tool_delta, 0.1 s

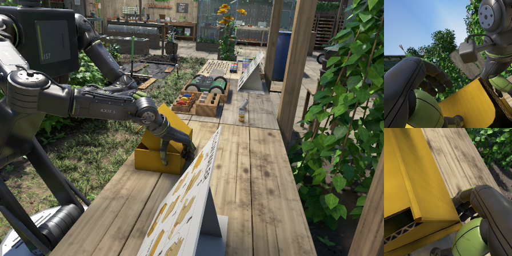R -29 458 867, 5 100 4, 82 -6 57, 59, tips 15 10 124, 21 84 125, 4 84 125, -12 84 122, -27 85 109. L -143 341 949, 77 62 -17, -61 79 12, 46, tips 15 -16 125, 21 -78 126, 4 -77 126, -13 -78 122, -28 -80 109. Base. Camera 514, 2 37 93, 100 -5 0

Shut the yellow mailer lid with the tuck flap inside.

R500500501500500500499t500501500i500500500m500500500r500500500l500500500 L500501507500500500501t500501500m500500500r500500500l500500500 B500500500
